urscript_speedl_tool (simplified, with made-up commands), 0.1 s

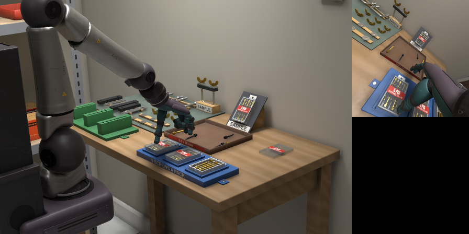R -33 591 1572, -2 100 0, 78 1 62, 96, tips 15 -12 123, 24 106 124, 6 107 125, -10 40 66, -21 39 59. Base. Camera 653, -1 32 95, 100 4 0

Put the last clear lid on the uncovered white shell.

speedl(in_tool([-0.085, 0.095, -0.004, 0.00, 0.00, 0.00]), a=5)
rq_move(0)
set_thumb([0.000, 0.000, 0.000])
set_index([0.000, 0.000, 0.000])
set_middle([0.000, 0.000, 0.000])
set_ring([0.000, 0.000, 0.000])
set_little([0.000, 0.000, 0.000])
set_base([0.000, 0.000, 0.00])
